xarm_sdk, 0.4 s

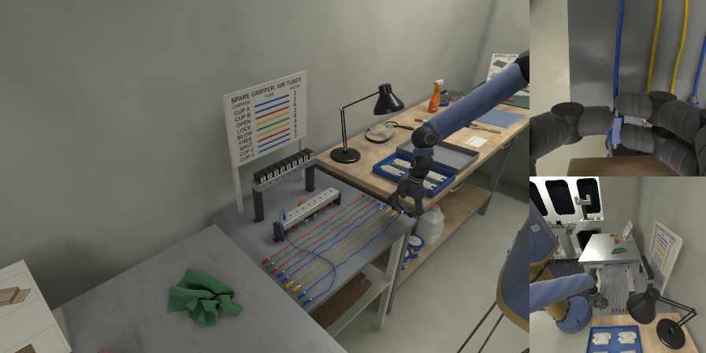R 555 -420 46, 12 -2 -99, 99 -9 12, 2, tips 0 -15 158, 15 7 161, -15 13 160. Base. Camera 176 684 941, 63 -55 -54, -69 -72 -7
arm.set_servo_cartesian([554.8, -420.2, 45.7, 172.8, 0.4, 84.8])
arm.set_gripper_position(12)
arm.move_thumb(0.0, -14.9, 158.2)
arm.move_index(15.2, 7.1, 160.5)
arm.move_middle(-15.2, 12.5, 160.1)
base.move(0.0, 0.0, 0.0)

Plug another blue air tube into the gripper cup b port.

arm.set_servo_cartesian([555.2, -417.2, 60.2, 173.0, 0.5, 84.8])
arm.set_gripper_position(0)
arm.move_thumb(0.0, -8.9, 155.2)
arm.move_index(15.2, 2.1, 157.5)
arm.move_middle(-15.2, 6.5, 157.3)
base.move(0.1, 0.1, 0.0)
